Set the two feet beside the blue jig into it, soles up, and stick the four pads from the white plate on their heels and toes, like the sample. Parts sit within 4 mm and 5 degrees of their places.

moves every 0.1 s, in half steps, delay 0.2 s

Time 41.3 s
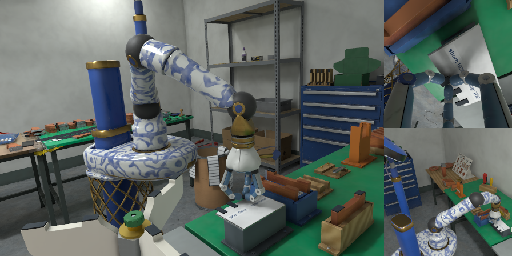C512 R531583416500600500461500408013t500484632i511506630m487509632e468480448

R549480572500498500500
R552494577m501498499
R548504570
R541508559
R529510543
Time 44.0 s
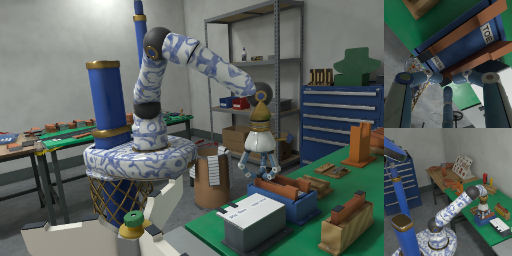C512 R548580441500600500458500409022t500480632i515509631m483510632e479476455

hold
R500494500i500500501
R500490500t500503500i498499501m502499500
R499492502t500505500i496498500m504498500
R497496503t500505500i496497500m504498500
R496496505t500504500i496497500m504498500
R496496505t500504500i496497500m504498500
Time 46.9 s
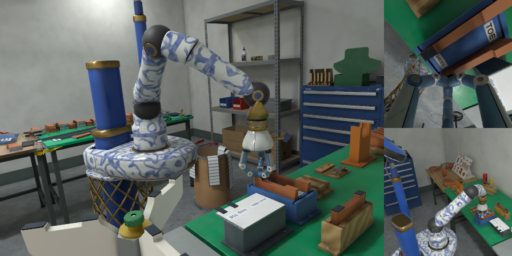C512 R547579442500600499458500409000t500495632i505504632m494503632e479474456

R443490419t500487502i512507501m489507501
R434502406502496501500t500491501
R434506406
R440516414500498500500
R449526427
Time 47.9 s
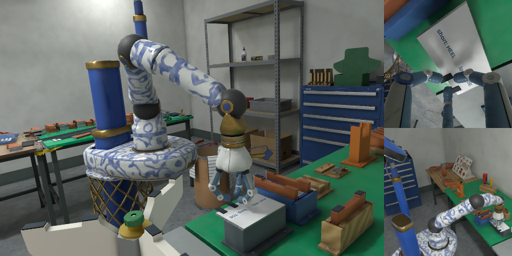C512 R524580410500600501461501408024t500480632i517510633m483510632e462481447

hold
hold
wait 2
R498504499
R498510499500502500500
R498512499
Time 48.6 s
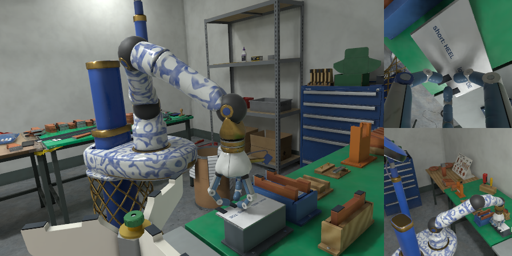C512 R524583409499600500461500408024t500480632i517510633m483510632e463482446

R500510500500502500500
R500506500
R499504502
Rt500503500i498499500m502499500
Rt500505500i496498500m504498500
hold
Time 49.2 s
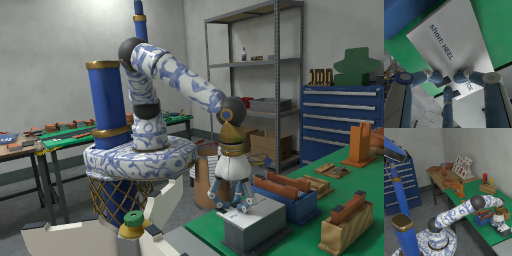C512 R524585409500600500460500408024t500480632i517510632m483510632e463483445

Rt500499500i497498500m504498500
R498504499t500501499i499499499m501499499
Rt500502499i498498498m502499498
Rt500503499
Rt500504499i498499499m503498498
hold
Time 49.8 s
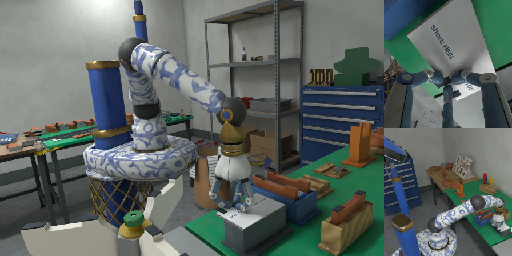C512 R524585409499600500460500408016t500482632i513507631m487508632e463483445

hold
R500494500m501497499
R503482500t500502499
R509464502t500501500i501500501m500497500
R519454506
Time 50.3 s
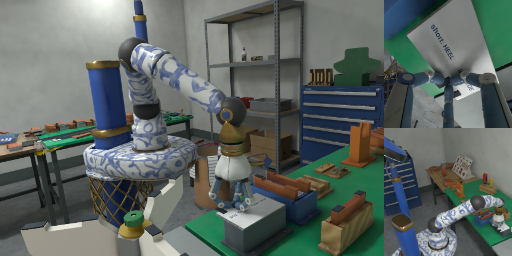C512 R524585409499600500460500408014t500484632i511507630m488509632e463483445

R545458515
R573470523t500502499m502498498
R593484530
R599496533500498500500m502498499
R603502534e577524509
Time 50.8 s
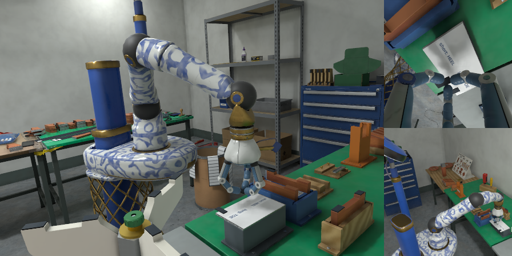C512 R532576412499600500460500408015t500483633i512507631m486508632e467480448

R603502534
R603502534m501498499
R599502533498498499500
R590502530
R577504527
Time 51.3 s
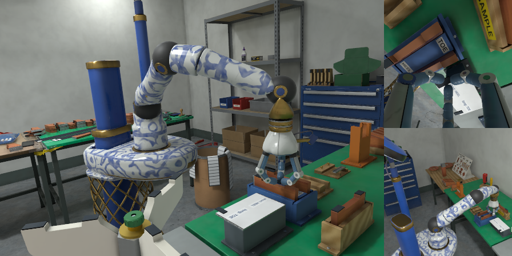C512 R559575421499600500461500408015t500484632i512507631m487508633e488488450

R555510519
R536514510
R519512506
R510508504
hold
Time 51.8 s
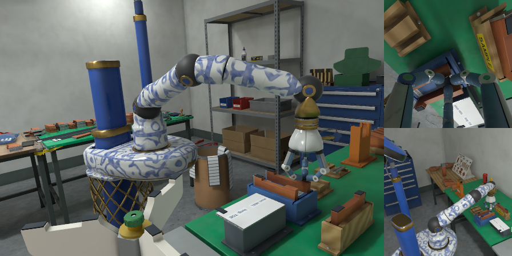C512 R576577426499600500462500408015t500484632i512507631m487508633e502497454

hold
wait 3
R499500502
R499502502500502500500
R499506502500504500500
R499508502m501499499
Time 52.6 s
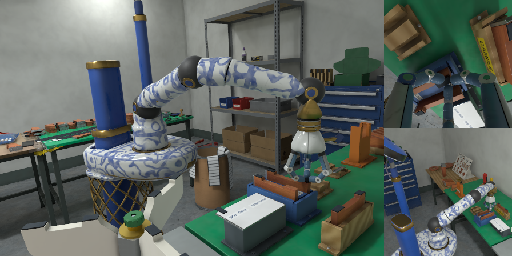C512 R578578427500600500462500408015t500484632i512507631m487508633e503498454

Rt500501500
Rt500499500m499500500
Rt500498500i501501500m498501500
Rt500497500i502501500
Rt500497500i503502500m497502500
hold
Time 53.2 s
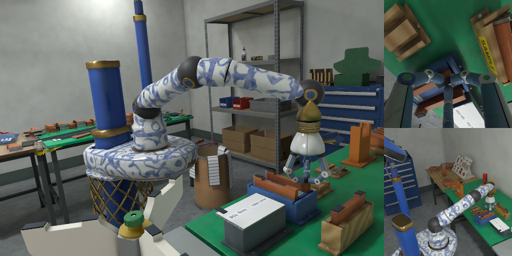C512 R577579427500600500460500408016t500483632i512507631m486509632e503498454

Ri503502501
Rm499500500
Ri502501501
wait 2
R500494500
R500490500t500503500i498499500m502498500
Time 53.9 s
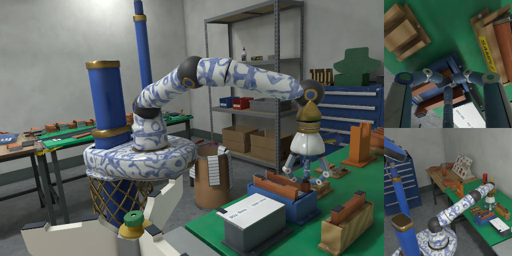C512 R577579427500600500460500408023t500480632i517509632m483510632e503498454

R499492502t500505500i496498500m504497500
R496496505t500505500
R495498506t500504500i496498500m504498500
R495496506t500504500i496498500m504498500
R495496506t500504500i496498500m504498500
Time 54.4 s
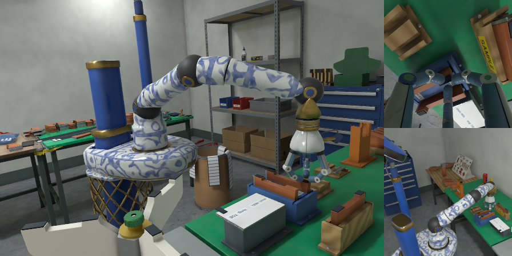C512 R577578428500600500460500408015t500485632i514508632m486508632e503497454

R495496506t500504500i496498500m504498500
R495498506t500504500i496498500m504497500
R496498505t500504500i496498500m504497500
Rt500504500i496497500m504497500
R499500502t500505500i496497500m504498500
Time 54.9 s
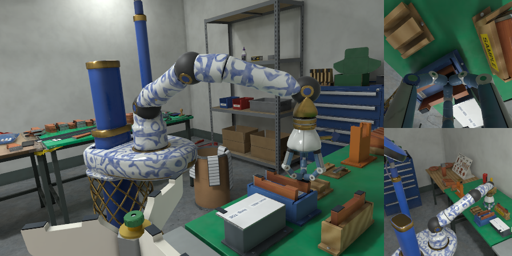C512 R576577429500600500460500408004t500490632i509505632m491505633e501495454

R499506502t500502498i497498497m504498497
R500514500t500503498i496497497m505497497
R500520500t500503497m505497496
R500522500t500504498i495497497
R500528500t500506497i492496495m508496495
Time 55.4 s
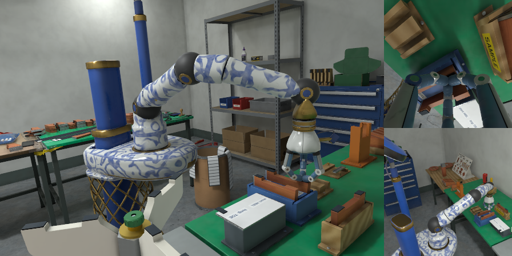C512 R576579429500600500460500408000t500492633i507504633m493503633e501495454

R500532500t500511493i485492489m515492489
R500532500t500516489i479488482m521488482
hold
hold
R500518500
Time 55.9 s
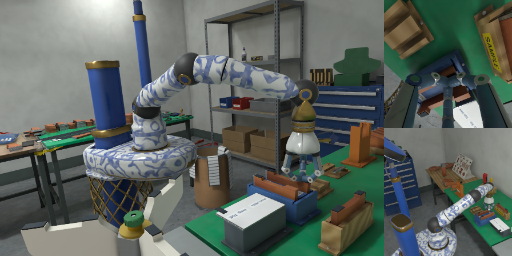C512 R575579430500600499460499408000t500495630i506504631m494504631e501496454

R498504499t500514491i481489484m520489484
R491486495t500507494i488492489m513492489
R475468489t500495499i501500497m499500497
R446468477t500486501i511506500m490506500
R421486466t500487502i512507501m489507501
R406498459
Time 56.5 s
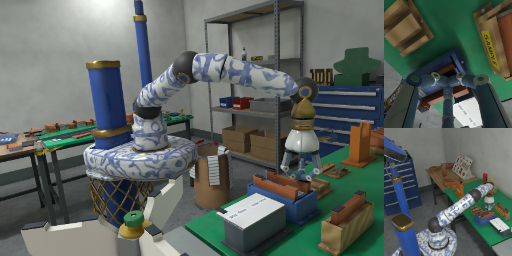C512 R574578429499600500460499408000t500494631i505503632m494503632e499493453

R405500457e428466485
R402500457e430470489
R402502457e431474491
R403502459502498501500e433480492
R403500459
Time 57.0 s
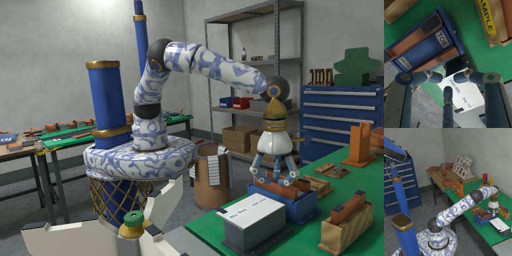C512 R550575418500600499460499408024t500480633i517510632m483510633e480484449

R405500457
R408504460
R421518466500500500500
R439530473
R462532483
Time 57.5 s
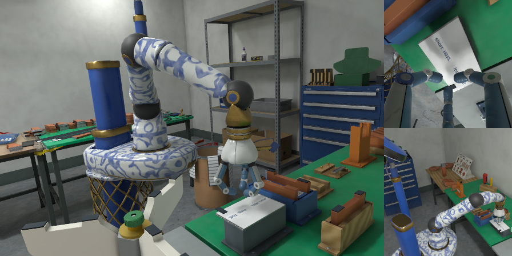C512 R526575407500600500461500408024t500480633i518510632m483510633e463480448

R478528489
R488520495
R496512499
hold
R500502500
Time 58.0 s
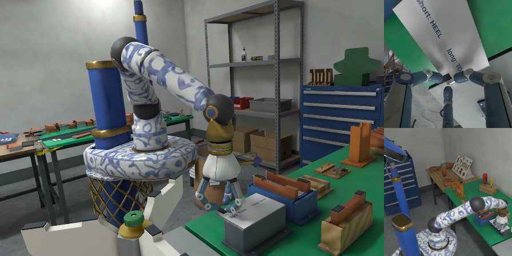C512 R516582403500600500461500408024t500480633i518510632m483510633e457482445

hold
hold
R500498500
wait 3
R500504500
R500510500
R500512500
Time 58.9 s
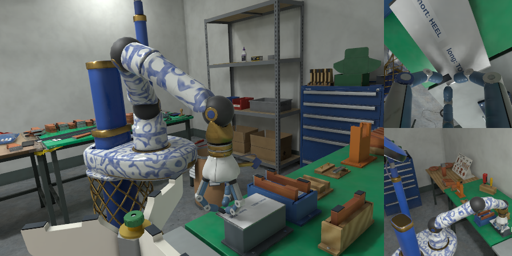C512 R516583403500600500461500408024t500480633i518510632m483510633e457482445

R500510500
R500506500
R500504500
Rt500503500i498499500m502498500
Rt500505500i496498500m504497500
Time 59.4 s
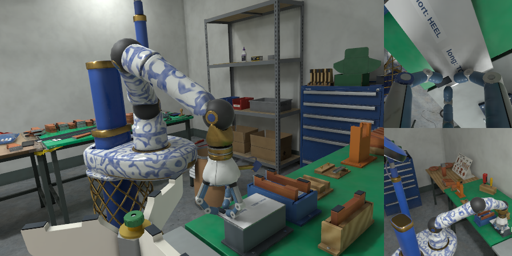C512 R516585403500600500461500408024t500480632i518510632m483510632e458483445

hold
Rt500499500i496498500m503498500
Rt500500499i500499499m501500499
Rt500502498i498498498m503498497
Rm503499498
Rt500504499i498499499
Rt500503499
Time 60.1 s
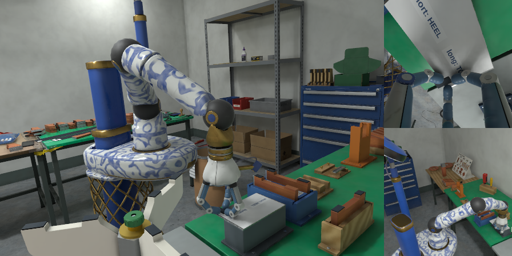C512 R516585403500600500461500408016t500482632i513507631m487508632e458483445

Rt500503499m503497498
hold
hold
R500492500m501496499
R503480500t500502500
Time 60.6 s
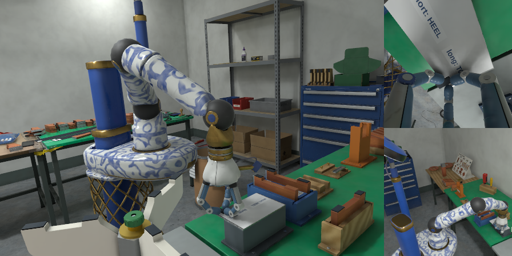C512 R516585403500600500461500408014t500483632i512507630m488509631e458483445

R510460504i501501501m500497500
R525448508
R557456517
R587474525t500501499
R606490531
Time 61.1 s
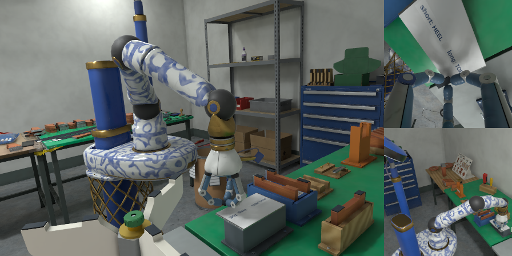C512 R517579403500600500461500408015t500483633i512507631m487508632e458480447

R612498533
R612502533
R610504532
R601504530
R590504528498498499500
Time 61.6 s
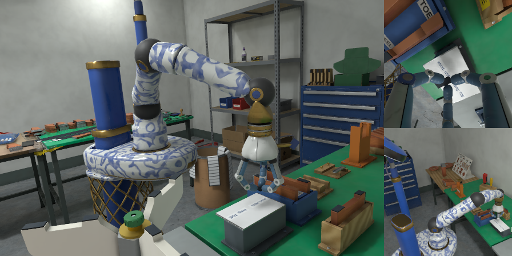C512 R541575411499600500461500408016t500483632i513507631m486508633e476485447

R570508520
R546512514
R525512508
R512508505
R504504501
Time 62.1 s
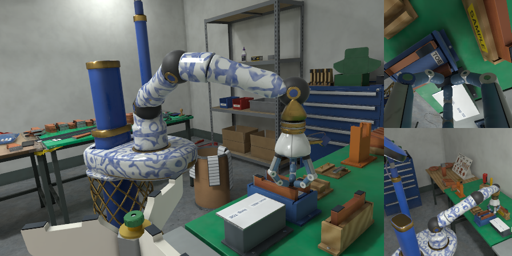C512 R564576417499600500462500408016t500483632i513507631m486508633e492494449

hold
hold
hold
hold
R497502500500498500500
R497504500
